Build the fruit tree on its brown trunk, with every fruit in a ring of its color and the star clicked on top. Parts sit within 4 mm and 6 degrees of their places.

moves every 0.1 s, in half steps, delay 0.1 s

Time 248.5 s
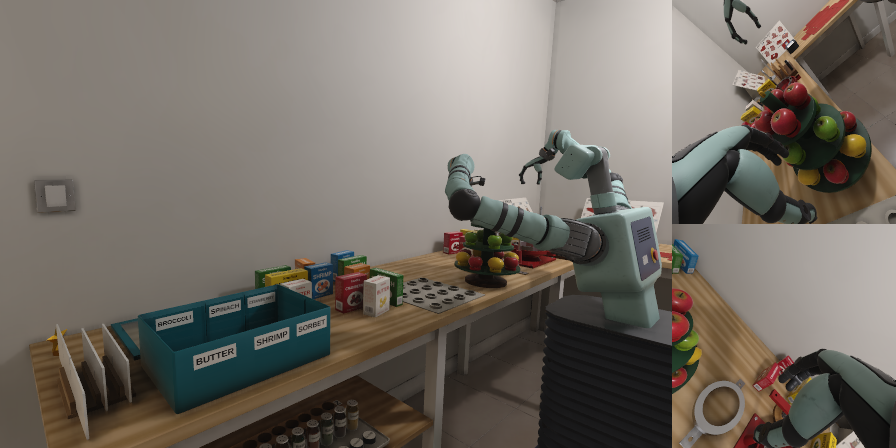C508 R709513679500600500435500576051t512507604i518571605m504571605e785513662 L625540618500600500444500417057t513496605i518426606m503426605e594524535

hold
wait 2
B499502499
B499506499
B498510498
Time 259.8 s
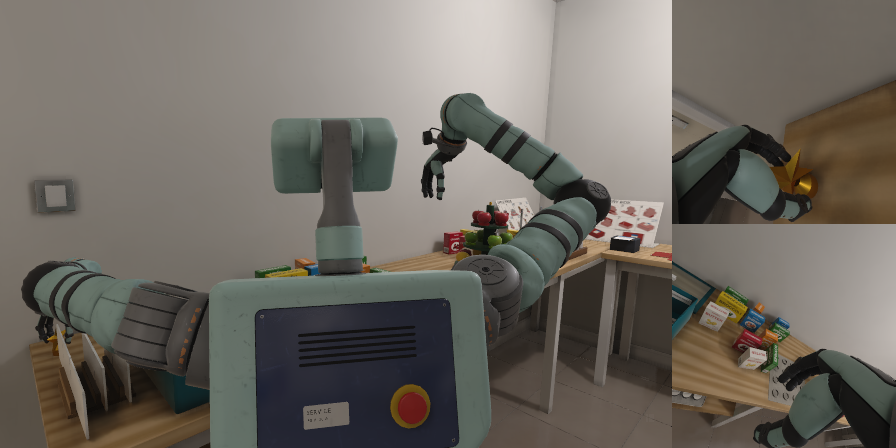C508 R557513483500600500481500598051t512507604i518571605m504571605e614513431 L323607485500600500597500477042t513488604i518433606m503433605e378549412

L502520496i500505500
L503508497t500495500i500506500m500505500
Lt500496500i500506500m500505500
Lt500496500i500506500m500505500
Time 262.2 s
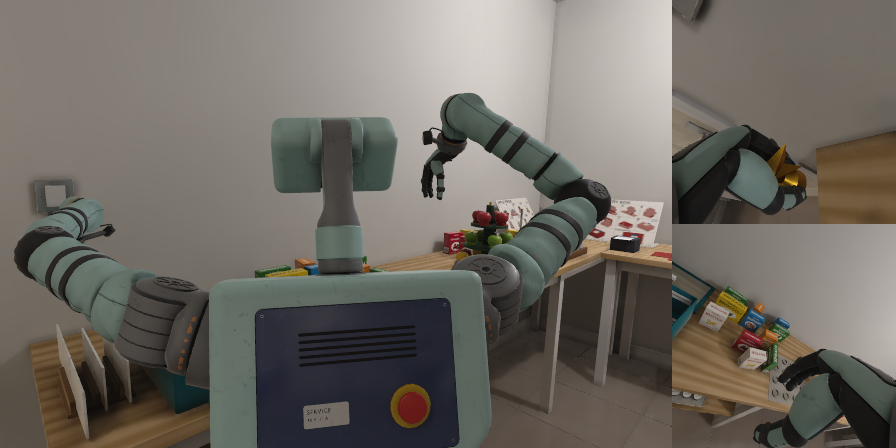C508 R557513483500600500481500598051t512507604i518571605m504571605e614513431 L329568485500600501597500477019t513478604i518447605m503446605e378533409

L590496505t502488497i499508498m501504499
L607498507t502486496i499509497
L604498506t502484496i499510497m500505498
L593498505i499512496
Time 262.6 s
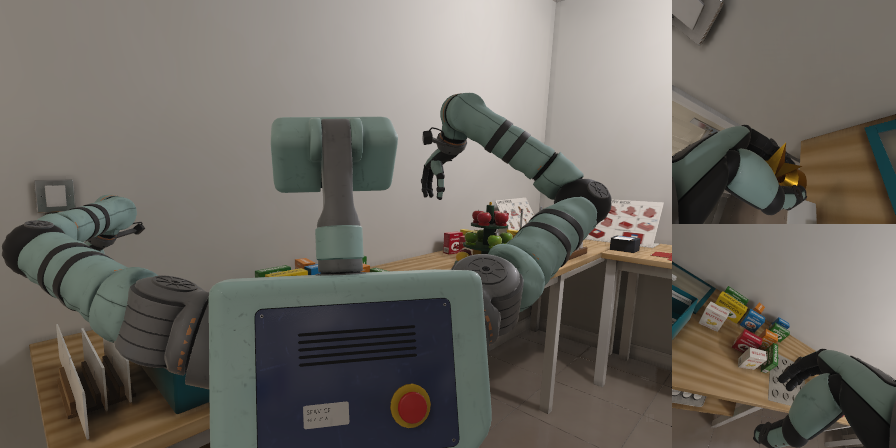C508 R557513483500600500481500598051t512507604i518571605m504571605e614513431 L349568487499600500597501477020t513478604i518447605m504445605e377531406

L575506505
L555516503
L531522500
L512520498
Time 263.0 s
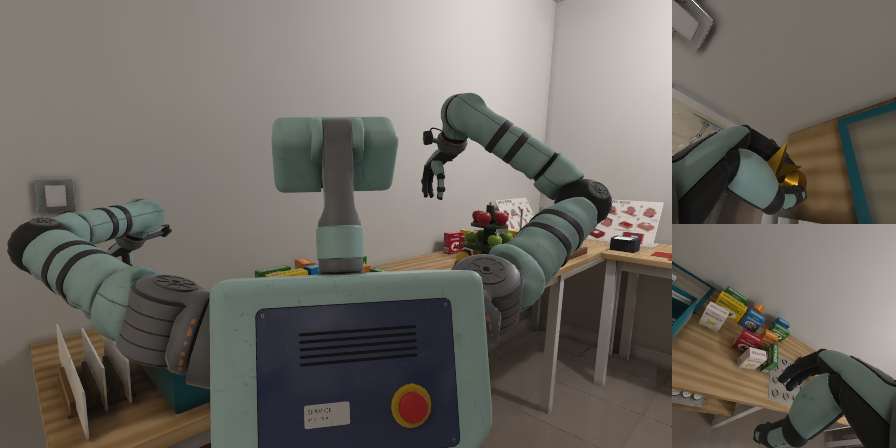C508 R557513483500600500481500598051t512507604i518571605m504571605e614513431 L363570488499600500597501477019t513478604i517447605m503446605e378530407

L503510497
hold
hold
hold
B501498500
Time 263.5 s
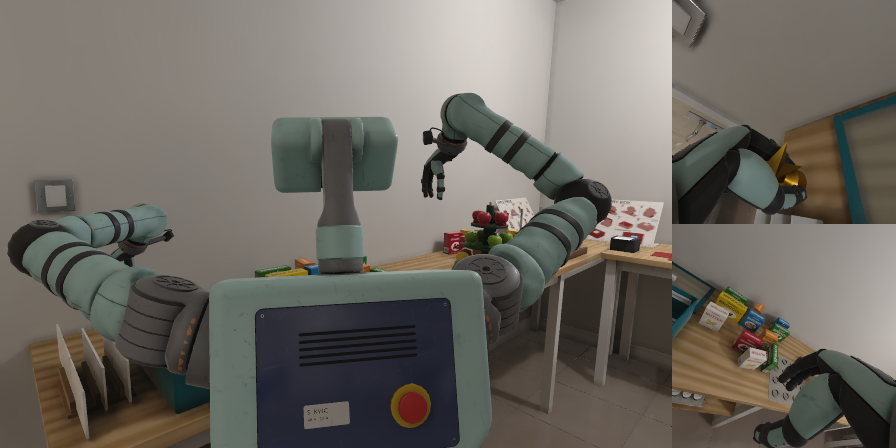C508 R557513483500600500481500598051t512507604i518571605m504571605e614513431 L364573488500600500597500477019t513478604i517447605m503446605e378531407

B504494500
B507489500
B509484500
L507496502 B511480500
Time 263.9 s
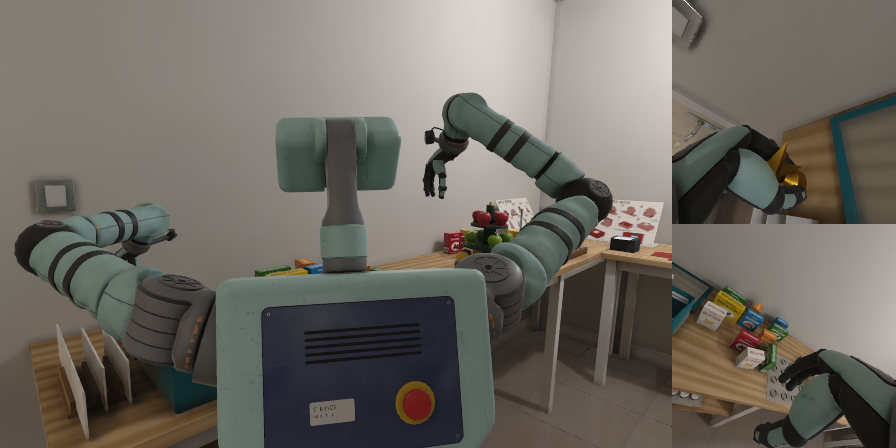C508 R559512485500600500481500598051t512507604i518571605m504571605e616513433 L366573491500600500597500477019t513478604i517447605m503446605e380531409

B514476500
B517472500
B519468501
B521464501
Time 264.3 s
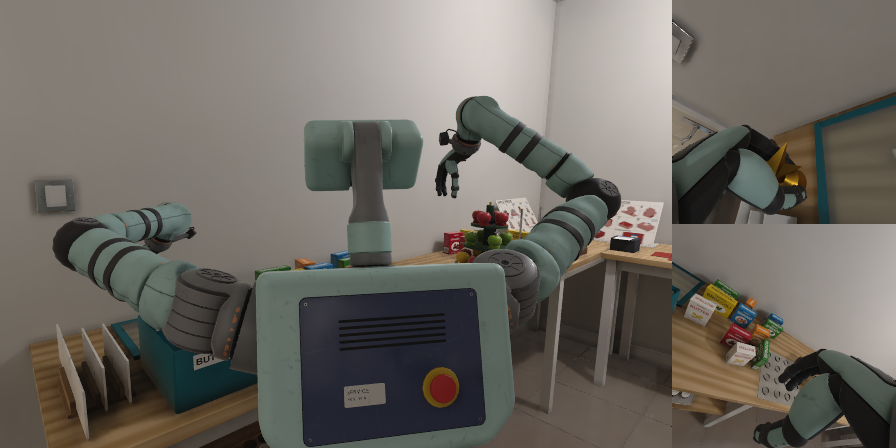C508 R569512494500600500481500598051t512507604i518571605m504571605e625513441 L376573499500600500597500477019t513478604i517447605m503446605e389531417

B523460500
B525457500
B527454500
B529451500
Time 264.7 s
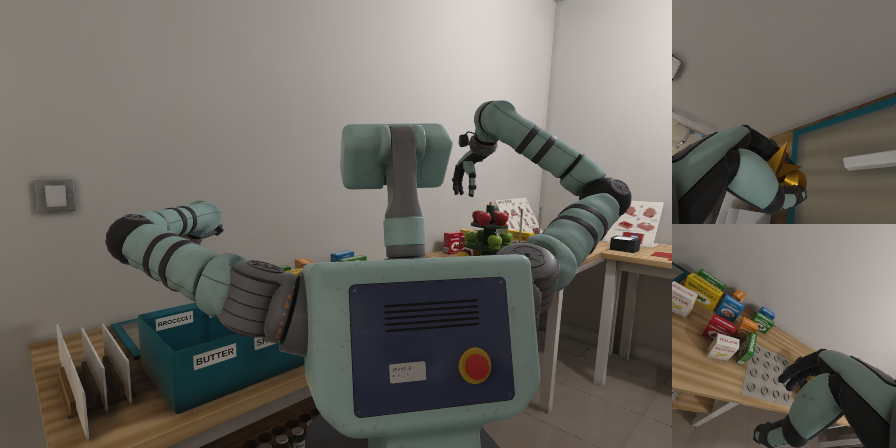C508 R585513508500600500481500598051t512507604i518571605m504571605e640513454 L392573513500600500597500477019t513478604i517447605m503446605e404531430

B530448500
B532445500
B533443500
B534441501
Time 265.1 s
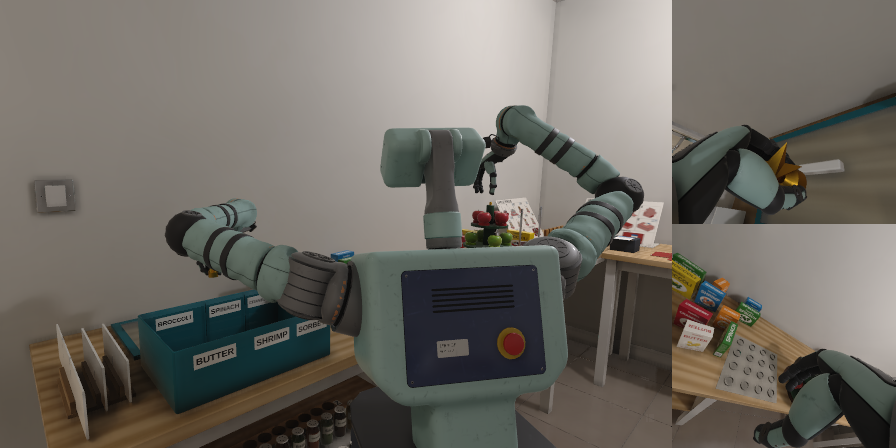C508 R605513526500600500481500598051t512507604i518571605m504571605e660513471 L412573531500600500597500477019t513478604i517447605m503446605e424531448

B535440501
B536439500
B537438500
B537437500
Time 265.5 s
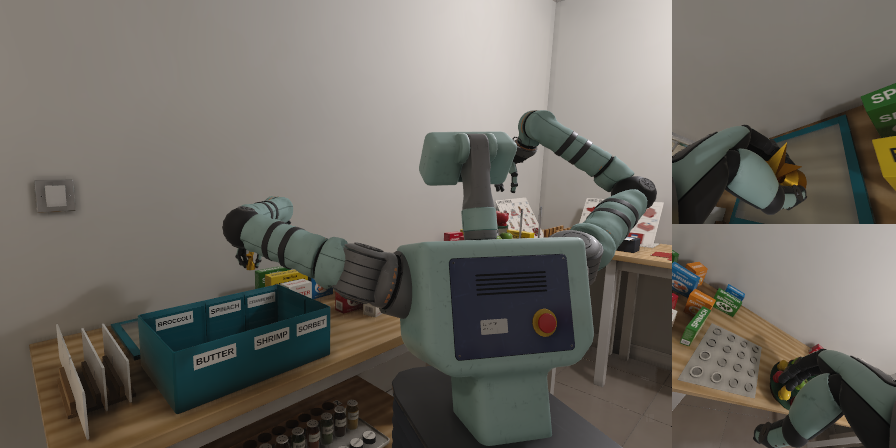C508 R628513546500600500481500598051t512507604i518571605m504571605e683513492 L436573551500600500597500477019t513478604i517447605m503446605e447531468

B537436501
B537437501
B537437500
B536437500
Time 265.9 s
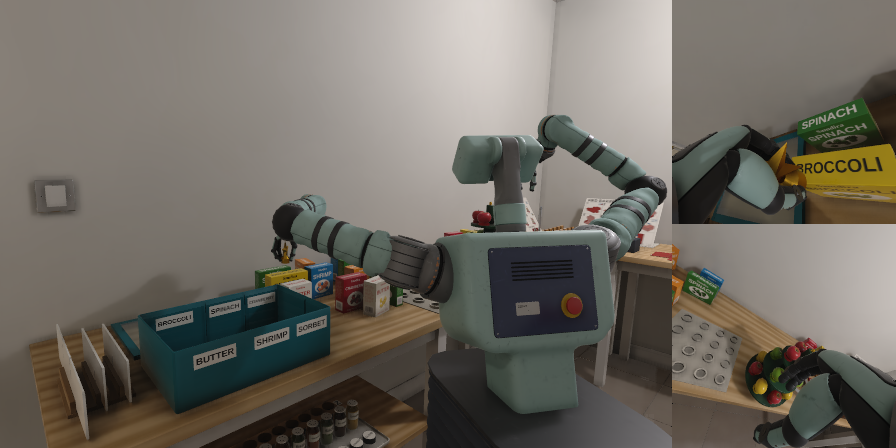C508 R653513568500600500480500598051t512507604i518571605m504571605e707513514 L460573573500600500597500478019t513478604i517447605m503446605e471531489

Lt501484495i500511496 B536438500
B535440500
B534442500
B533443501
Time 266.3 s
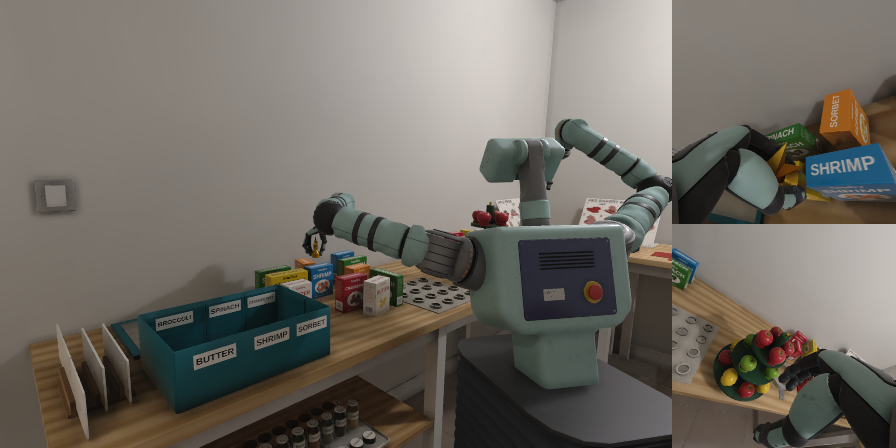C508 R677513589500600500480500598051t512507604i518571605m504571605e731513534 L484573593500600500597500478019t513478604i518448605m503446605e495531510

B532445501
B531448500
B529451500
B527454500
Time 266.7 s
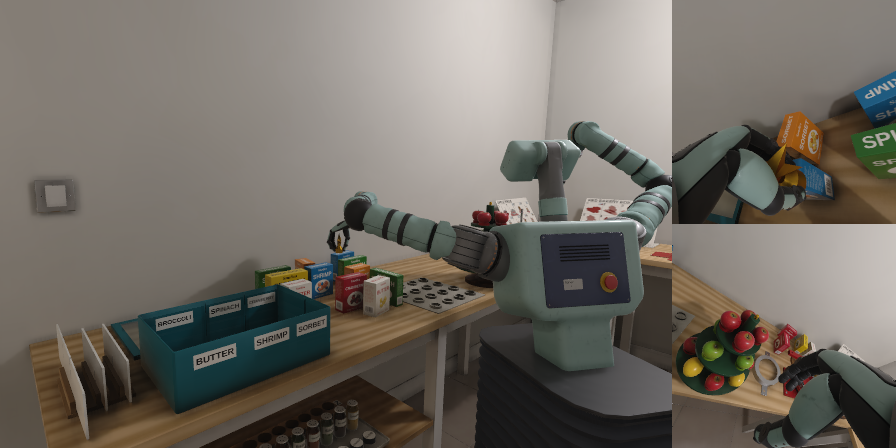C508 R697513607500600500480500598051t512507604i518571605m504571605e752513553 L504573612500600500597500478019t512478604i518448605m503446605e516531528

B525457500
B523460500
B521464501
B519468501
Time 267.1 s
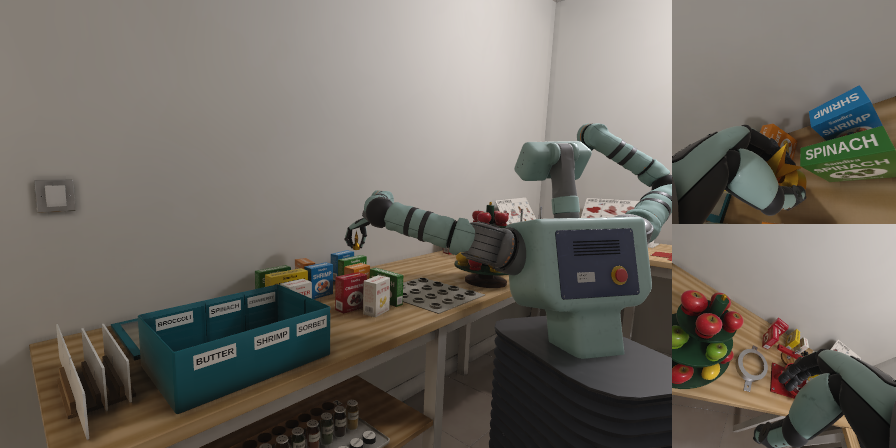C508 R713513621500600500480500598051t512507604i518571605m504571605e769513568 L520573626500600500597500478019t512478604i518448605m503446605e532531543

B517471500
B514475500
B512480500
B509485500
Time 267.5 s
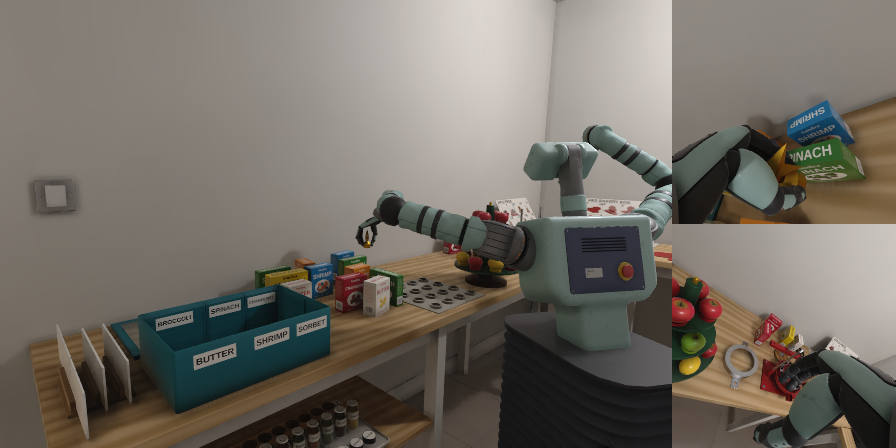C508 R724513631500600500480500598051t512507604i518571605m504571605e780513578 L531573635500600500598500478019t512478604i518448605m503446605e544531553

B506489500
B504494500
hold
hold
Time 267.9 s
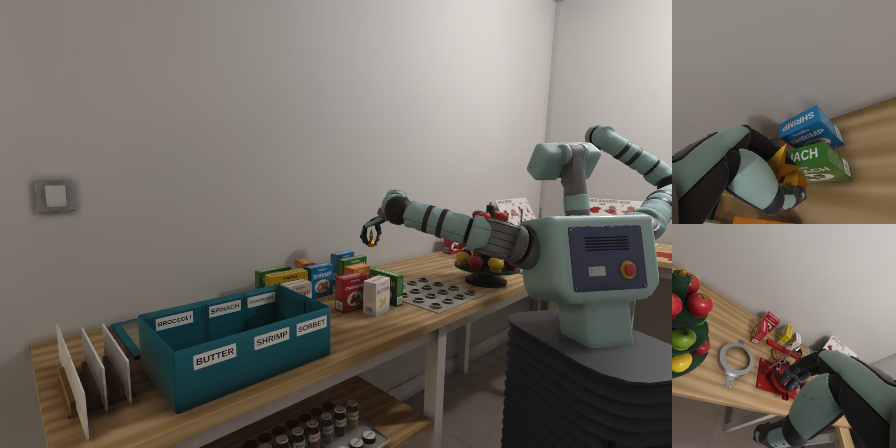C508 R727513634500600500480500598051t512507604i518571605m504571605e784513582 L534573638500600500598500478019t512478604i518448605m503446605e548531557

Lt503483496i499510497m500506498
hold
hold
L502494499
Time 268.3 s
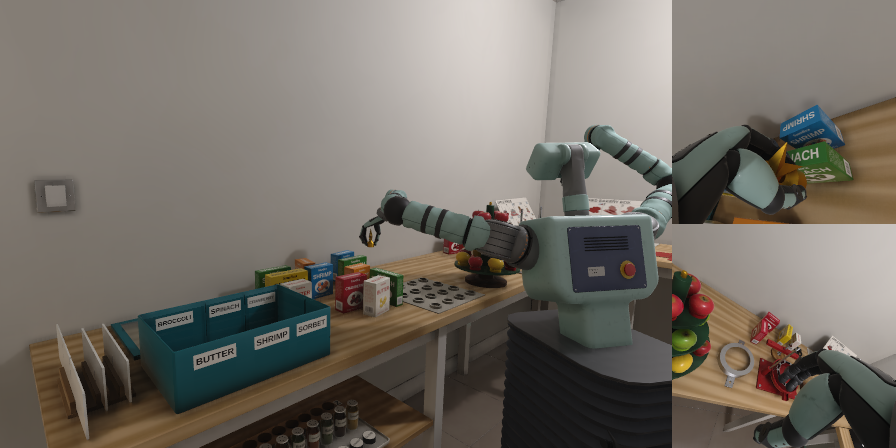C508 R726513634500600500480500598051t512507604i518571605m504571605e784513582 L534573638500600500598500478019t513478604i518447606m503446605e548531557

L503478497
L507458496
L520436499500504500500
L538418502500508500500
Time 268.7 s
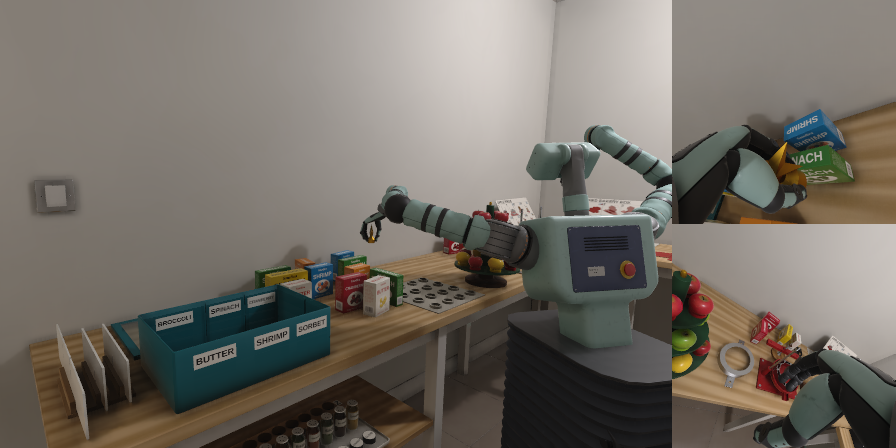C508 R727513634500600500480500598051t512507604i518571605m504571605e784513582 L535567638500600500597500477019t514478605i518447606m503446605e548529557

L562410503500512500500
L583412503500516500500
L596420506500518500500
L604430506500518500500
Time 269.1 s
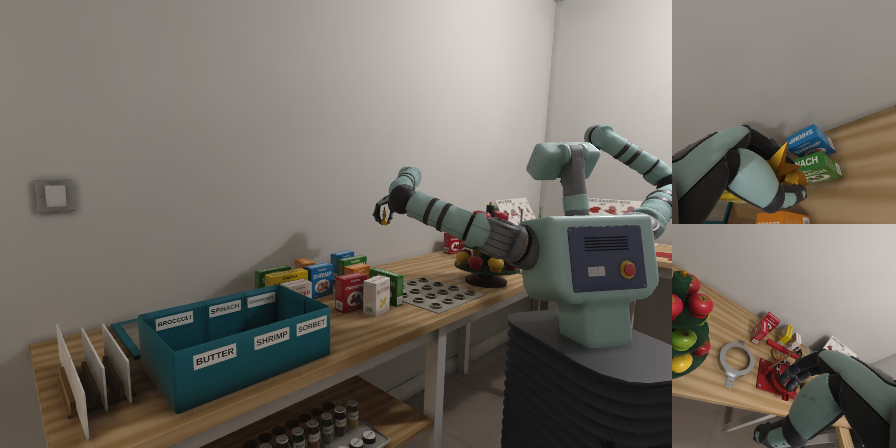C508 R727513634500600500480500598051t512507604i518571605m504571605e784513582 L550549639500600501595500468019t514478605i518447606m503446605e552522559

L610442507500518500500
L612450506500518500500t501484495i499511496
L614454506500518500500
L617458506499520498500
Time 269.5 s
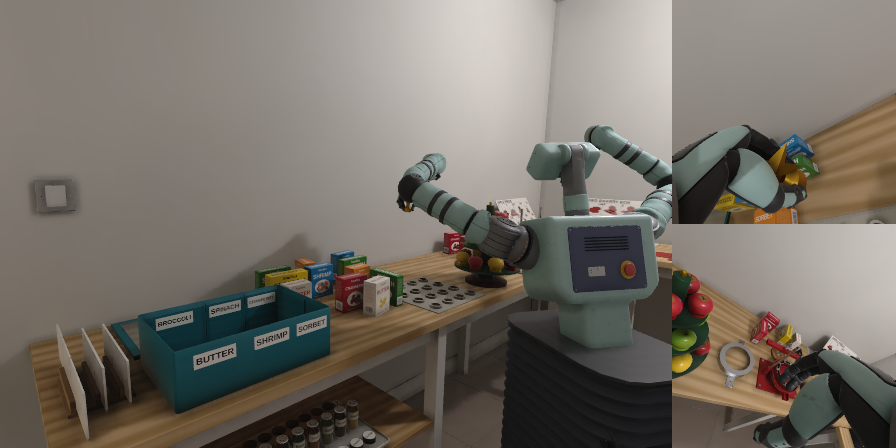C508 R727513634500600500480500598051t512507604i518571605m504571605e784513582 L574537641499600501589501455019t514478605i518447605m503446605e560514565

L617464506499520498500
L617468506500518500500
L619470508500518500500
L619474508500518500500
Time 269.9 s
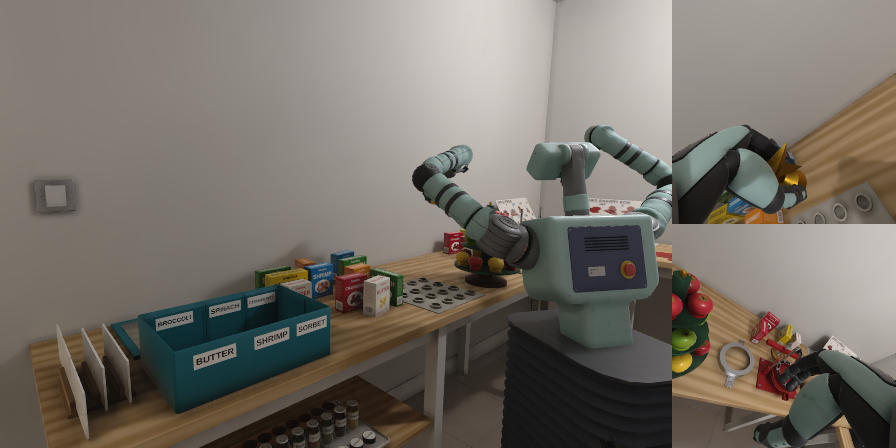C508 R727513634500600500480500598051t512507604i518571605m504571605e784513582 L600529643499600500582501442019t513478604i518447605m503446605e572505571

L619478508502520499500e572492539
L620480506500520497500
L617484506499518498500
L614486506502518499500
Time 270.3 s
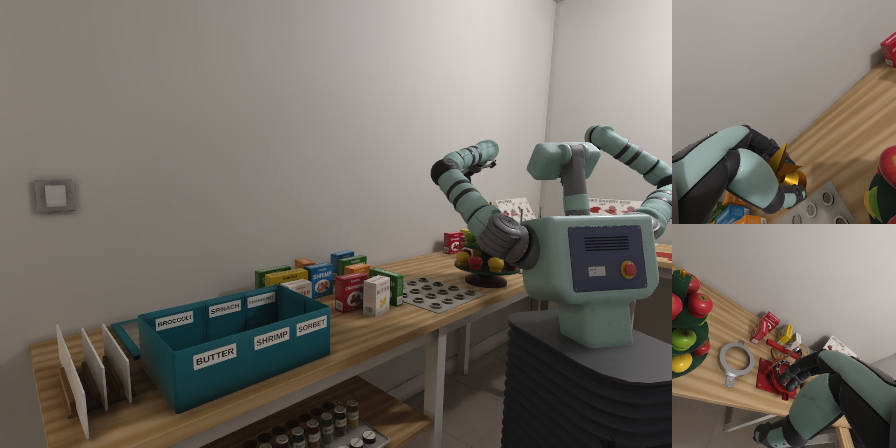C508 R727513634500600500480500598051t512507604i518571605m504571605e784513582 L627525646499600500573500431019t513478604i518447605m503446605e589501579

L605492504502514499500
L591496502502510499500e575510521
L572500502502506499500
L555504503
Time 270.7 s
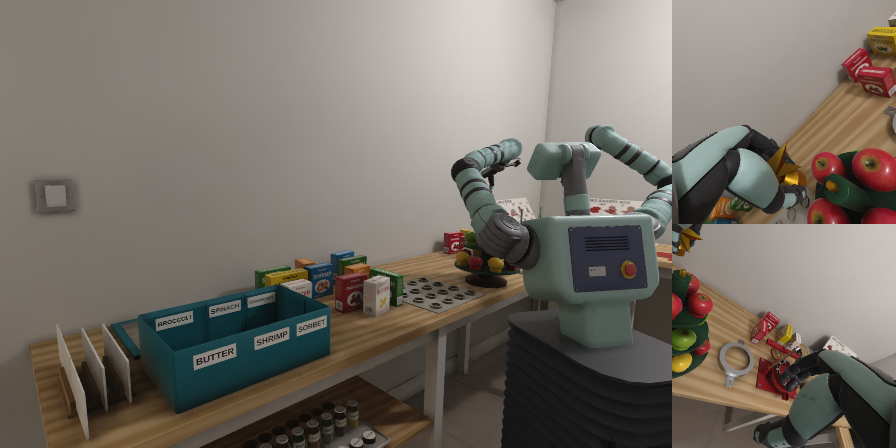C508 R727513634500600500480500598051t512507604i518571605m504571605e784513582 L650524647499600500566500425019t513478604i518447605m503446605e607500583

L534508500
L516510497
L502506496t500484495
hold
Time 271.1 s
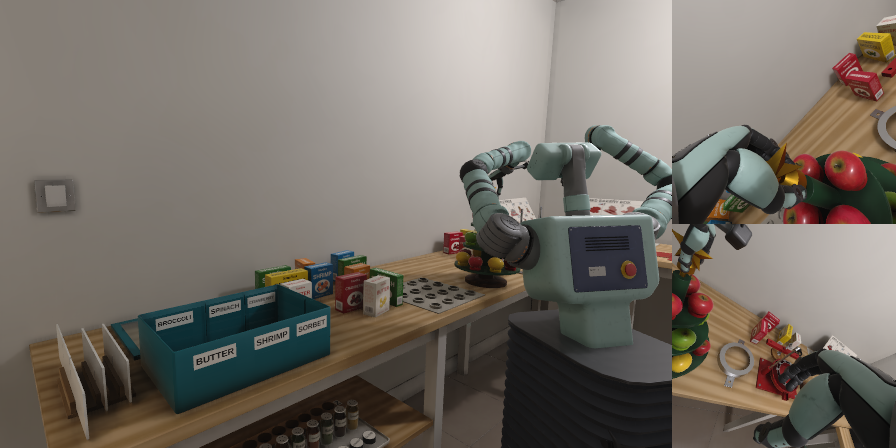C508 R727513634500600500480500598051t512507604i518571605m504571605e784513582 L657527648500600500565500424019t513478604i518447605m503446605e615502584

hold
hold
hold
hold
L496498495
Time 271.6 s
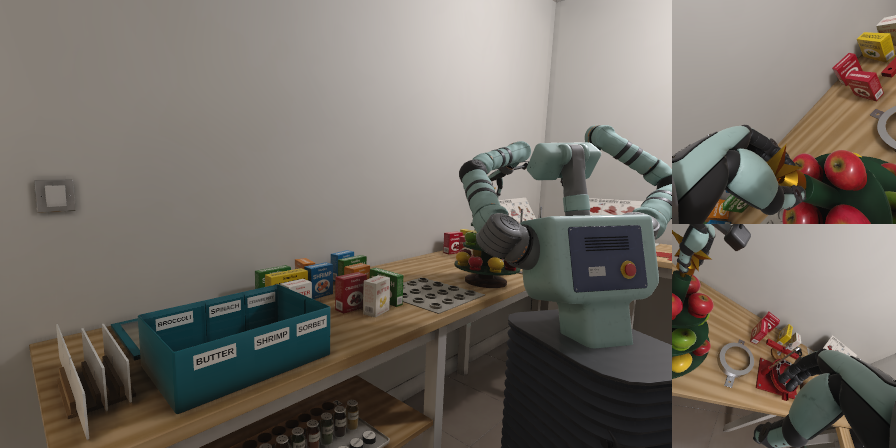C508 R727513634500600500480500598051t512507604i518571605m504571605e784513582 L656527648500600500565500424019t512478604i518447605m503446605e614502584

L493498495
hold
hold
hold
L499498498500498500500
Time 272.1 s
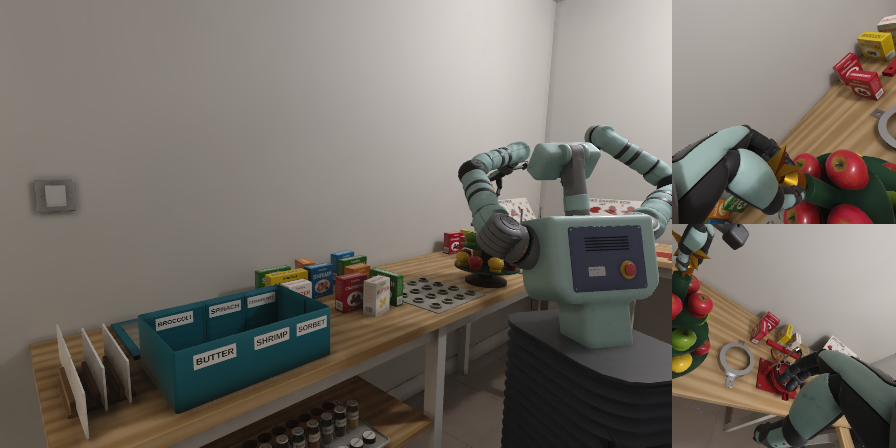C508 R727513634500600500480500598051t512507604i518571605m504571605e784513582 L656527648500600500565500424019t512478604i518447605m503446605e614502584

L497500497500494500500
L497502497500492500500
L497504497
L497508497
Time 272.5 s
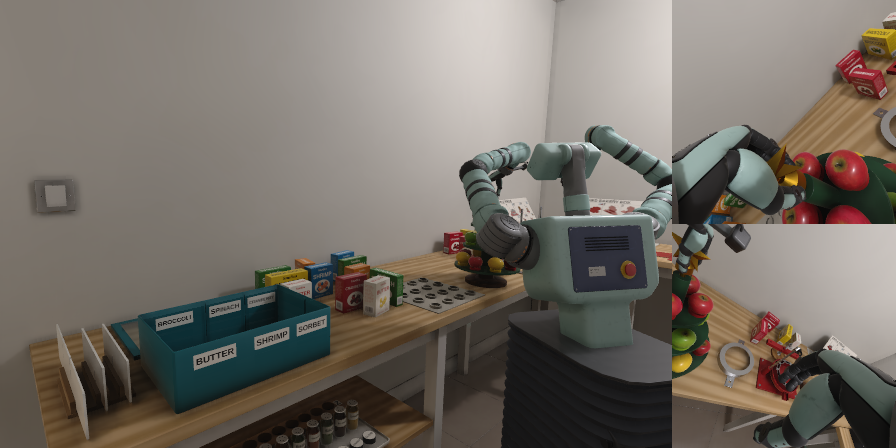C508 R727513634500600500480500598051t512507604i518571605m504571605e784513582 L656528648500600500568500427019t512478604i518447605m503446605e615502584

L497508497
L497508497
L497508497
L497508497
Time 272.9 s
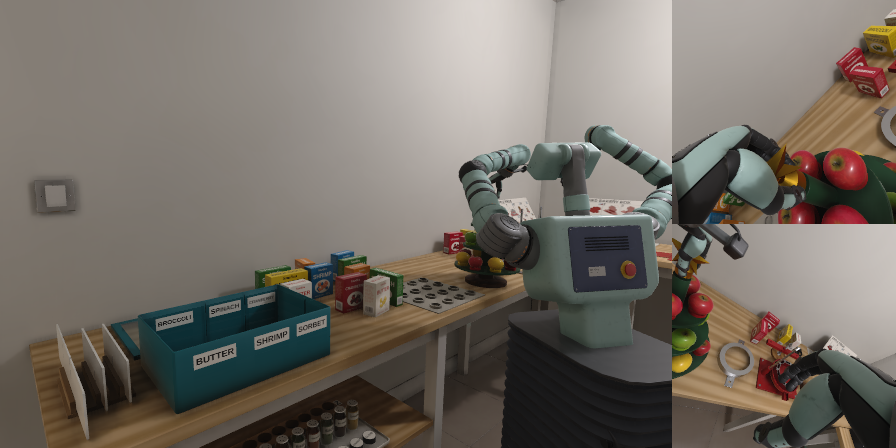C508 R727513634500600500480500598051t512507604i518571605m504571605e784513582 L656530648500600500568500427019t512478604i518447605m503446605e614502585

L497508497t503483495
L499508498
L497512500
L497512500
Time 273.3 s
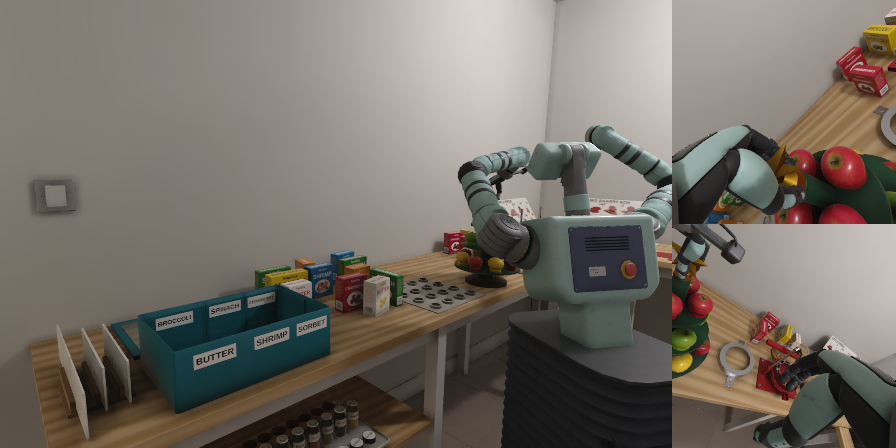C508 R727513634500600500480500598051t512507604i518571605m504571605e784513582 L656531648500600500568501427019t512478604i518448605m503446605e614503585

hold
L498510501
hold
Li499509497
L499508498t501491498i500505499m500503499
L499502498t500499500i500501500m500501500
L497498497t500501500i500499500m500499500
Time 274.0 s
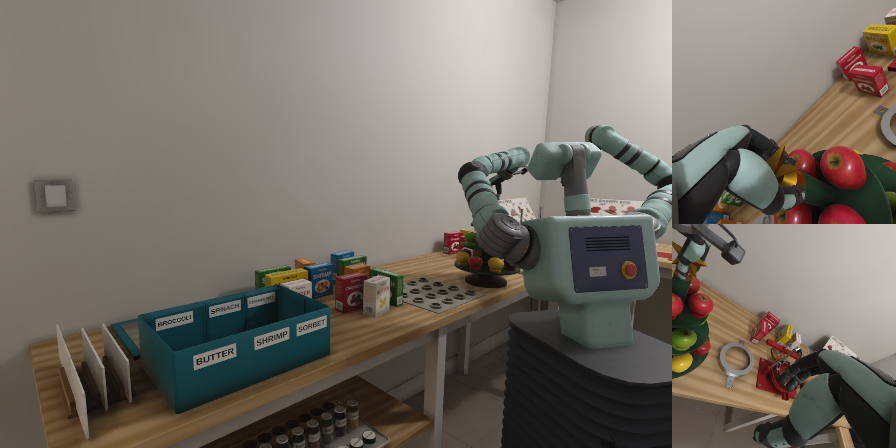C508 R727513634500600500480500598051t512507604i518571605m504571605e784513583 L656532648500600500568500427019t513479604i517448605m503446604e614503585

Lt500501500i500498500m500498500
Lt500501500i500497500m500497500
L499498496t500502500i500497500m500497500
Lt500507500i500490500m500492500
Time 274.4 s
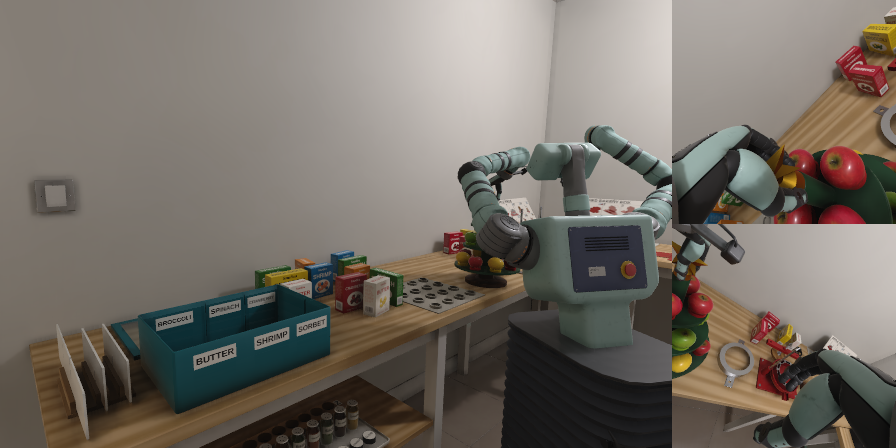C508 R727513634500600500480500598051t512507604i518571605m504571605e784513583 L656532648500600500568500427023t512481604i518446605m503444604e613503585

Lt500509500i500489500m500491501
Lt500506500m501492501
Lt500502500i500495500
hold
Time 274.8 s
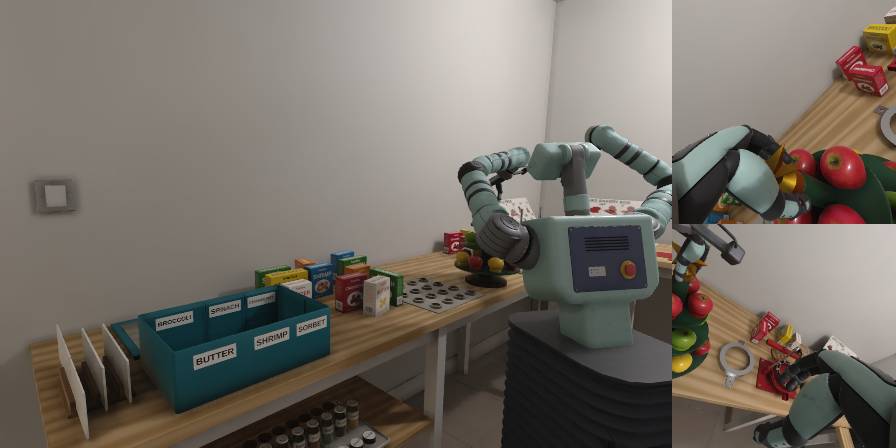C508 R727513634500600500480500598051t512507604i518571605m504571605e784513582 L656532648500600500568500427040t512488605i518435605m503436605e613503585

L499490496
L497476497
L492460494
L483444489500506500500
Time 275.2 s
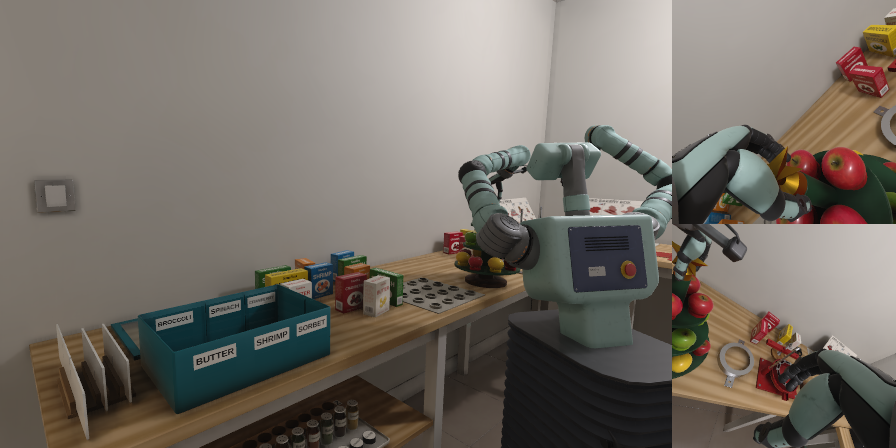C508 R727513634500600500480500598051t512507604i518571605m504571605e784513582 L656530648500600500569500427042t512488605i518434605m504434605e614502585

L465438483500512500500
L441444473500516500500e440490488
L421456465500522500500
L403470459500526500500
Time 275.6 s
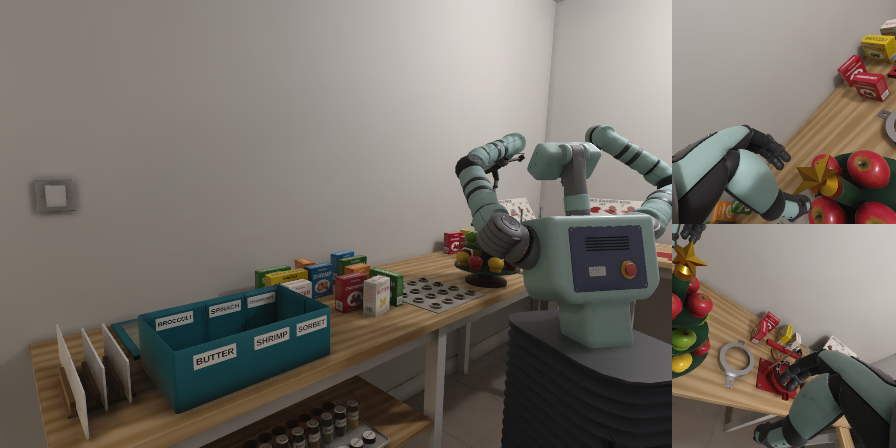C508 R727513634500600500480500598051t512507604i518571605m504571605e784512582 L648518645500600500563500422042t512488605i518434605m504434606e607498581

L393482454500530500500
L389492452500530500500e379534468
L392502452498528501500e388546466
L397514455498528501500e398554463
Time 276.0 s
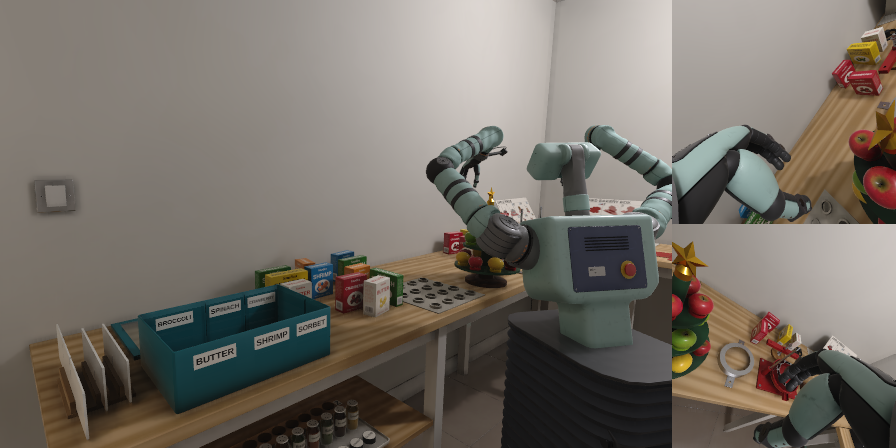C508 R727513634500600500480500598051t512507604i518571605m504571605e784513582 L626514636500600501544501410042t512488605i518434605m504434606e581501574

L406526459497526500500
L422540466497524500500
L443546475498520501500
L465548483498512501500
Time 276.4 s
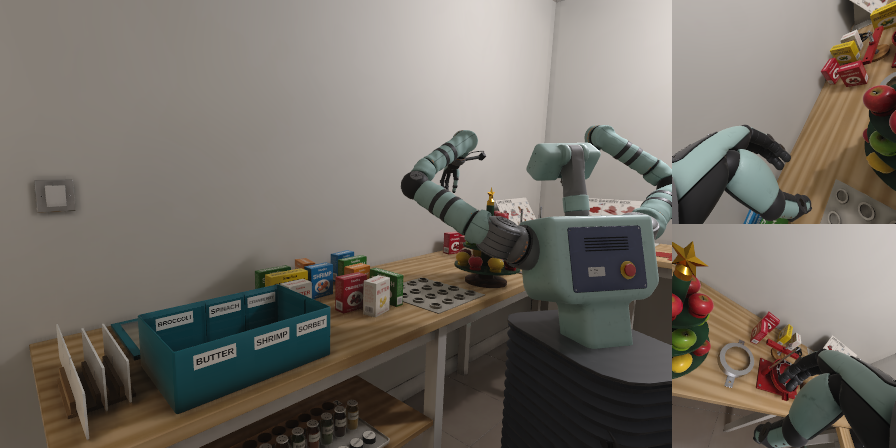C508 R727513634500600500480500598051t512507604i518571605m504571605e784513582 L606520627500600501526501403042t512488605i518434605m504434606e560513565

L483540489497506500500
L493530495
L499518498
L500506497500500500500
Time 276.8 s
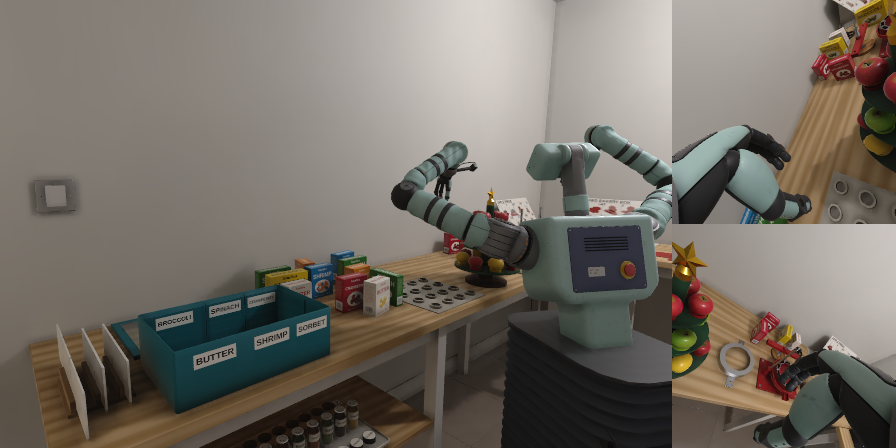C508 R727513634500600500480500598051t512507604i518571605m504571605e784513582 L601529625500600500519500402042t512488605i518434605m504434606e554520561

hold
hold
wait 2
L502498499
hold
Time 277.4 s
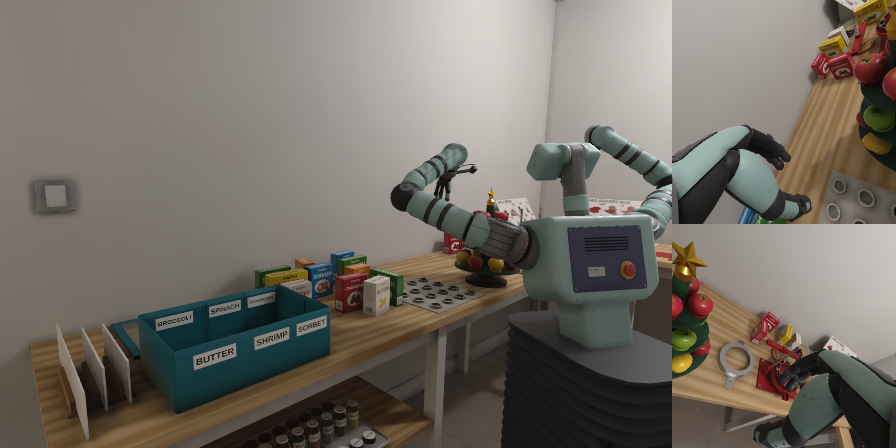C508 R727513634500600500480500598051t512507604i518571605m504571605e784513582 L601530625500600500519500402042t512488605i518434605m504434606e553520560

L502498499
hold
hold
hold
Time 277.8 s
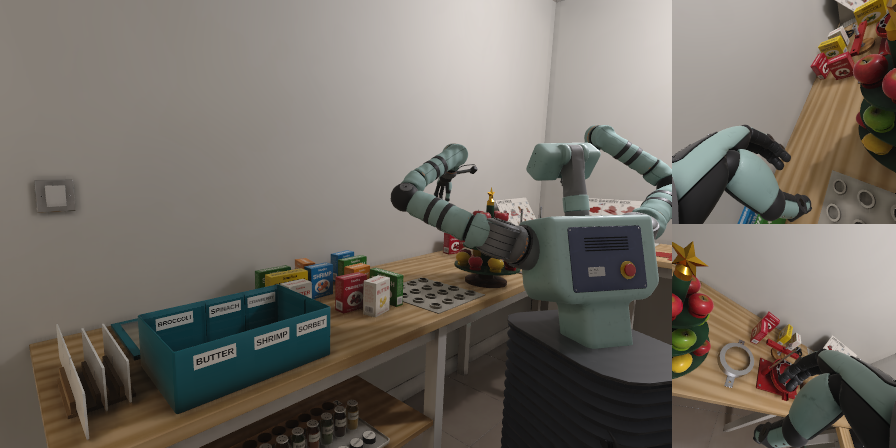C508 R727513634500600500480500598051t512507604i518571605m504571605e784513582 L601530625500600500519500402042t512488605i518434605m504434606e554520561

hold
hold
hold
hold
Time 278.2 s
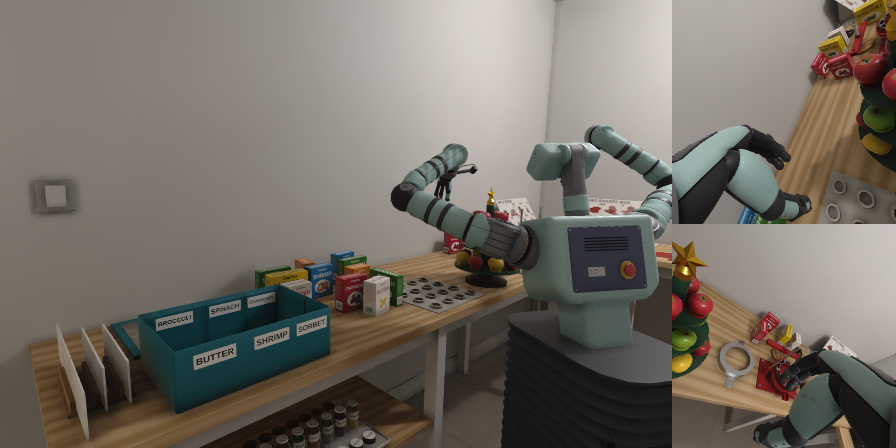C508 R727513634500600500480500598051t512507604i518571605m504571605e784513582 L601530625500600500519500402042t512488605i518434605m504434606e554521561

hold
hold
hold
hold
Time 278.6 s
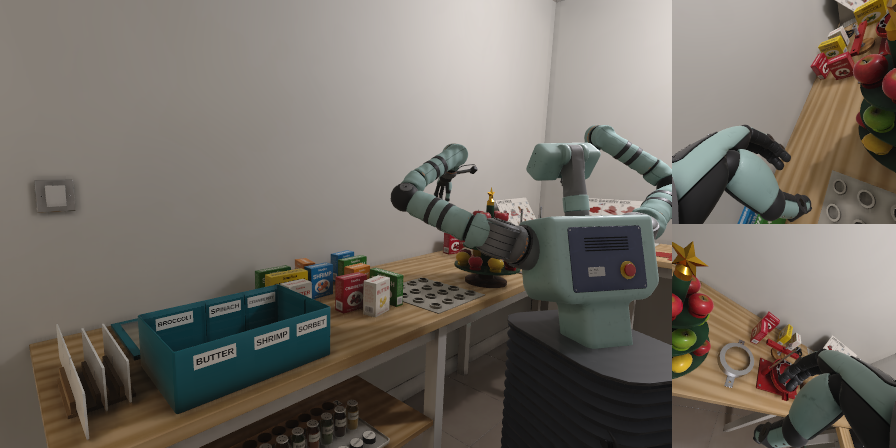C508 R727513634500600500480500598051t512507604i518571605m504571605e784513582 L601530625500600500519500402042t512488605i518434605m504434606e554521561

done
